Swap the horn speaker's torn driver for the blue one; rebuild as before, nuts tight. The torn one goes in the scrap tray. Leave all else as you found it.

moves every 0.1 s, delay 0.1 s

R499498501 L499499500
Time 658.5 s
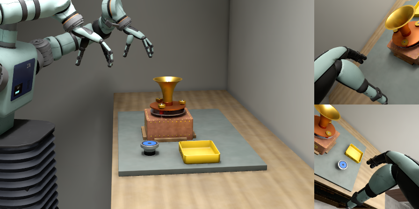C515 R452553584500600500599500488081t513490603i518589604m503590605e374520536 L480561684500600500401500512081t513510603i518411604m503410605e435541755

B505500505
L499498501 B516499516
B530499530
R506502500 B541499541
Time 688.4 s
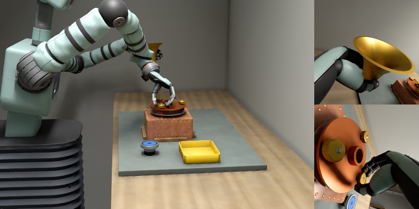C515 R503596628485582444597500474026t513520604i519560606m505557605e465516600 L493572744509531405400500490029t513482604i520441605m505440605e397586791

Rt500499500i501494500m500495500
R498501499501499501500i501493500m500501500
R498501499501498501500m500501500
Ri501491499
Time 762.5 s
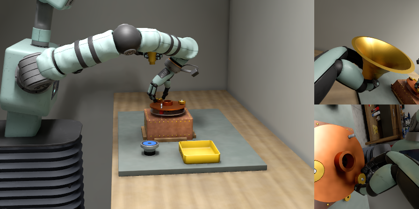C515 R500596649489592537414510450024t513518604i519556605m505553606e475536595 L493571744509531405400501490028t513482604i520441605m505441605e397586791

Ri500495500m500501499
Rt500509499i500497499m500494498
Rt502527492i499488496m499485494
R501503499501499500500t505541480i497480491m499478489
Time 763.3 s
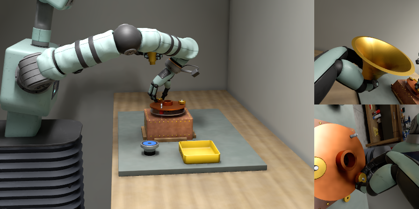C515 R500596649488592537416510447017t514522604i520553605m505550605e475536596 L493571744509531405400501490028t512482604i520441605m505440605e397586791

R501502499500490499500t504542475i496477490
R502503499500489500500
R502503499500488500500 Lt503487497
R502503498500488499500
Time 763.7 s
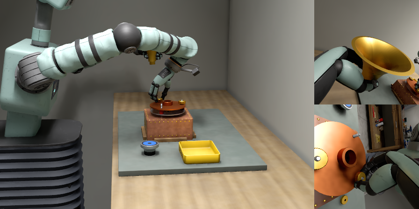C515 R500596649482592534424510435016t517523604i520554605m505550606e475535601 L492571744509531405400501490028t512482604i520441605m505440605e397586791

R502503498500489499500
R502503498501488499500t499541476i497475488m498477485
R502503498500488500500
R502503498500488500500
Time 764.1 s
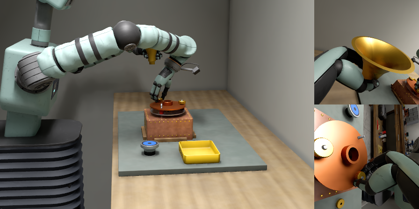C515 R500596650477592532436511424015t520524604i519554605m505549605e475534605 L492571744509531405400501490028t513482604i520441605m505440605e397586791

R502503498500488500500t495540476
R503503497500488499500
R504503497501488499500
R504503497501488500500t496540476m499481487
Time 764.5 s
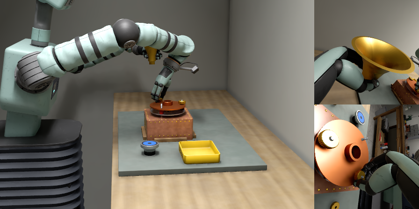C515 R499596650472592527450510414014t519524604i519555605m505546605e474533608 L492571744509531405400501490028t513482604i520441605m505440605e397586791

R504503497500488500500t495540476i497475489
R504503498500488499500t500541475m499481487
R504503498501488499500
R504503497501487499500
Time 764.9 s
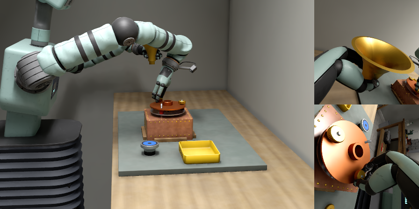C515 R499596650468592522464510407012t521525603i519556606m504542603e473532612 L492571744509531405400501490028t513482604i520441605m505440605e397586791

R505503497500487499500t498539476m499486490 Lt501487497
R505503498500488499500
R505503497501488499500
R506503497501488499500
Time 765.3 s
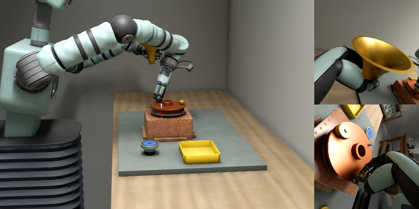C515 R499596650465592516481510402009t525526602i518556606m505540602e472530614 L492571744509531405400501490028t513482604i520441605m505440605e398586791

R506503497500490499500
R506503497
hold
hold
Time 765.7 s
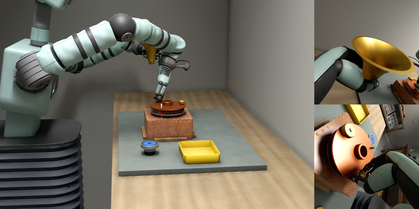C515 R499596650464592513491510401008t527527601i518557606m505539601e471529615 L492571744509531405400501490028t513482604i520441605m505440605e398586791

Rt497520492i500486496m499494496
R506502497t501500500i499500500m500500499
Rt499499500i499501500m500501500
Rt498499500i500502500m500502500
Rt498499500i501503500m500504501
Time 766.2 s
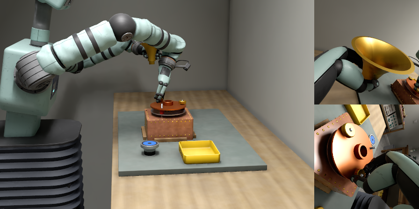C515 R499596650463592513491510401010t529525602i517557606m505538601e471529615 L492571744509531405400501490028t513482604i520441605m505440605e398586791

Rt498498500i501504500m500506501
Rt494491502i502510500m501521503
Rt489488503i502511500m500526504
Rt488493502i504511500m501531504
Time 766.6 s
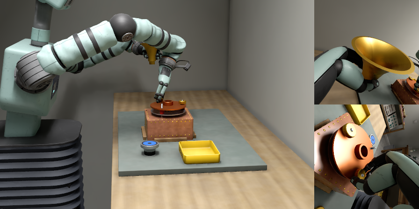C515 R499596650463592513491510401020t525520603i517561605m504543600e471529615 L492571744509531405400501490028t513482604i520441605m505440605e397586791

Rt491499501i503509500m501531505
Ri504506500m501529504
Rt497501500m501504501
Rm500491501
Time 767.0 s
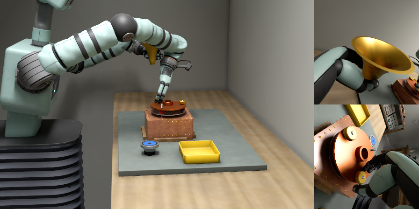C515 R501596649464592512491510401041t514516604i519565604m505575604e471529615 L493571744509531405400500490028t513482604i520441605m505440605e397586791

R498501500i504507501m500487501
R499500500
R499500499i503504501
R499499498
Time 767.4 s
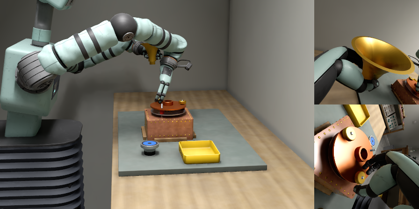C515 R500595650464592512491510401037t513516604i521569605m505563605e471529615 L493571744509531405400500490028t513482604i520441605m505440605e397586791

R499498498i502501501
R499497499i501501501
R499496499i499500500
R499495499i498498500
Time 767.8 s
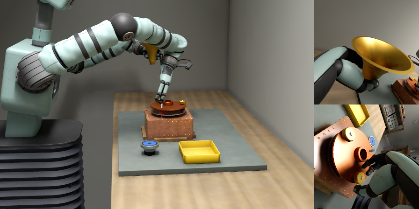C515 R501595649464592512492510401038t513516604i523570606m505562605e471528615 L493571744509531405400500490028t513482604i520441605m505440605e397586791

R498494499i498495499
R498495499i498494499
Ri499494500
hold
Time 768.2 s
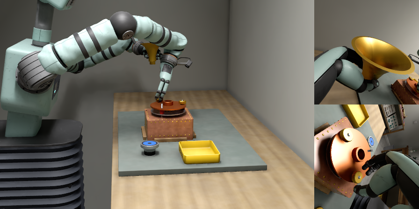C515 R500593650464592513492510401035t513516604i520564605m505562605e470527615 L493571744509531405400501490028t513482604i520441605m505440605e397586791

hold
hold
hold
R499497498502513505500
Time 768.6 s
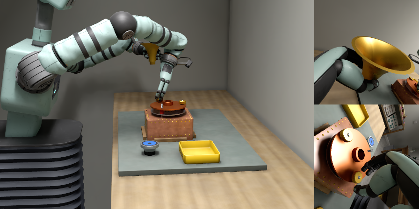C515 R501593650464592513492510401034t513516604i520562606m505562605e470527615 L493571744509531405400500490028t513482604i520441605m505440605e397586791

R499497496505526510500
R500499495507533512500 Lt500487497
R499500494509537512500
R497500494511539511500
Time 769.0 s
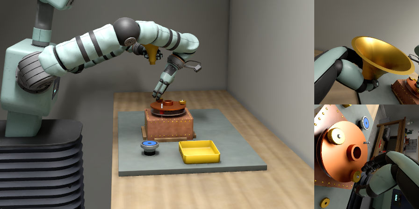C515 R501592649461583540445514418033t513516604i520562606m505562605e475534607 L493572744509531405400500490028t512482604i520441605m505440605e397586791

R496500494512537509500
R497499496508523505500
R498498498503508502500
hold
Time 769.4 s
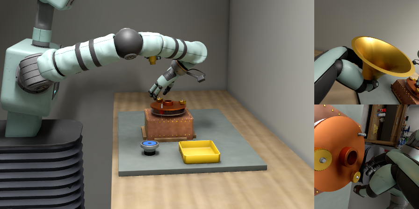C515 R501592648472575560419515444033t513516604i520562606m505562605e476539592 L493571743509531405400501490028t512482604i520441605m505440605e397586791

R498499501
hold
hold
R499503498 Lt503487497
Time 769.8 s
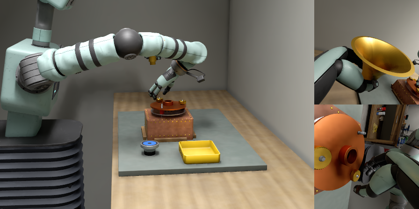C515 R501592649472575560419515444033t513516604i520562606m505562605e476539592 L493571744509531405400500490028t512482604i520441605m505440605e397586791

R499507499
R499509500
R499508500t500502500i500496500m500497500e501503505
R499505499501499499500t500504500i500494500m500495500
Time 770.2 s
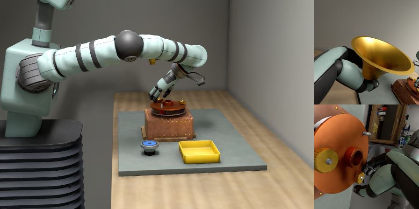C515 R501595649472574561419515444032t513516604i519560605m505562605e476540592 L493571744509531405400501490028t513482604i520441605m505440605e397586791

Ri501495500m500495500
R501504501500499499500t500504500i501495500m500495500
Rt500504500i502496500m500495500
R500503500500499500500t500504500i502500500m500495500
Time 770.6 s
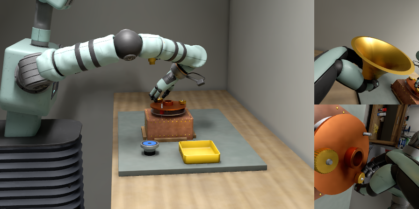C515 R500595649472574560419515443023t513520604i519556606m505555605e476540593 L493571744509531405400501490028t513482604i520441605m505440605e397586791

Rt500499500m500495500
R501504500500498499500m500495500
Rt501508498i501497499m500496498
Rt503527491i499488497m499488494
